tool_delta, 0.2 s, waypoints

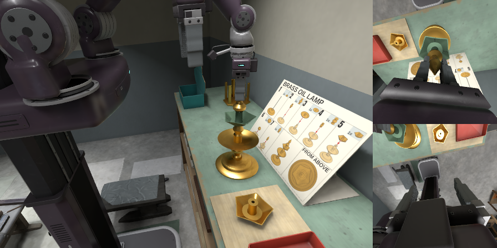R 3 82 446, 0 100 0, 15 0 -99, 94. L 156 251 622, 1 100 0, 24 0 97, 29. Base. Camera 553, -4 49 87, 100 8 0

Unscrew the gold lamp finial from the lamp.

R500500500500500500500 L499500500501500444471 B500500500
